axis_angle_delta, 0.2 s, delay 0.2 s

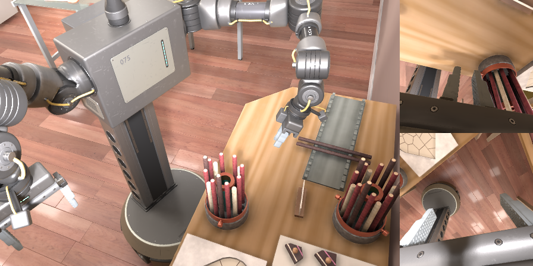R 420 -479 1248, 0 0 -100, 0 -100 0, 110. L 515 179 979, -23 -32 -92, 56 -82 14, 21. Base. Camera 901 -459 1813, -53 44 -73, 71 70 -10

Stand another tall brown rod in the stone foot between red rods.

right position: 0.0 0.0 0.0
left position: -0.2 7.3 -5.1; rotation: 0.60 -0.73 -0.32 17.8
base: 0.0 0.0 0.0
